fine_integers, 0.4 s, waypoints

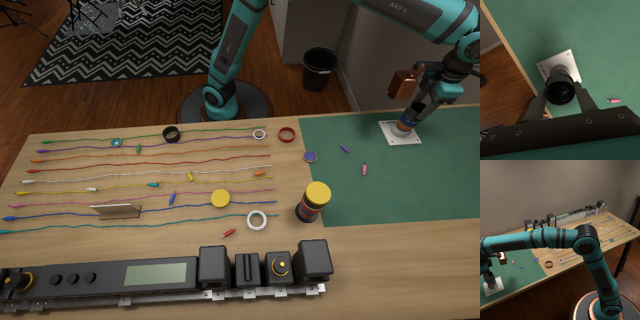R 446 685 882, 0 0 -100, 99 -10 0, 52. Base. Camera 961 160 1432, -52 -5 -85, -2 100 -5
44574,68487,88247,-23296,-21043,15,5233,0,0,0

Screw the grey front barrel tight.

44598,68473,88202,-25286,-18591,10,4864,-13,-11,0
